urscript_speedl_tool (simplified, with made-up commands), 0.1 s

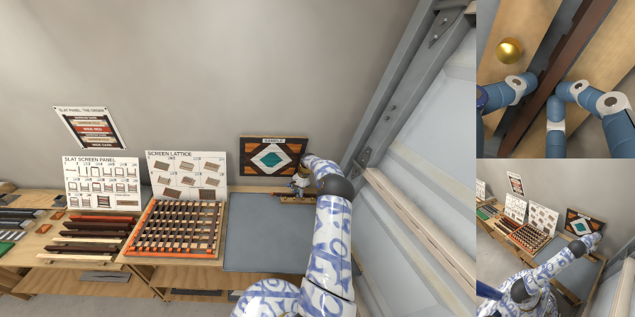R 344 715 634, 1 100 9, 4 -9 100, 14, tips 0 -27 147, 7 5 147, -7 5 147. Base. Camera 747, 0 60 80, 100 0 0

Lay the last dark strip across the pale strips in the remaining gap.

speedl(in_tool([0.000, 0.000, 0.000, 0.00, 0.00, 0.00]), a=5)
rq_move(255)
set_thumb([0.000, 0.021, 0.000])
set_index([0.000, 0.000, 0.000])
set_middle([0.000, 0.000, 0.000])
set_base([0.000, 0.000, 0.00])
